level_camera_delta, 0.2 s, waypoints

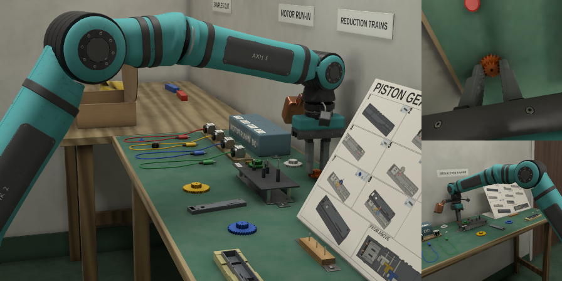R 244 412 1399, 0 100 0, -97 0 -22, 22. Base. Camera 439, 0 24 97, 100 0 0

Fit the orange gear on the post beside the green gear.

R484458494500498500489 B500500500
